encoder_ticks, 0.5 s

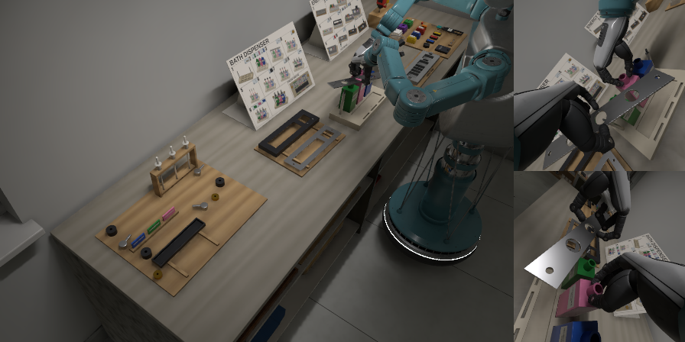R joints 103 20 -101 102 -113 48 -136, 495 47 167, 2 4 -100, 65 76 4, 16, tips 14 31 124, 24 61 126, 6 62 125. L joints 91 57 -77 123 70 -66 34, 477 170 206, 0 0 -100, -83 56 0, 21, tips 17 -22 107, 18 -72 108, 6 -45 63. Torso joints 285. Base. Camera 246 1599 1139, 29 -63 -72, -91 -42 1
3223,2272,901,3203,759,2597,501,16,14,31,124,24,61,126,6,62,125,3078,2700,1168,3445,2846,1297,2434,21,17,-22,107,18,-72,108,6,-45,63,285,0,0,2048

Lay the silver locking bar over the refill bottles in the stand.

3205,2270,892,3199,736,2587,509,1,16,45,120,23,51,123,6,59,124,3078,2700,1168,3445,2847,1297,2434,6,17,-38,100,20,-57,102,6,-45,63,286,0,0,2048
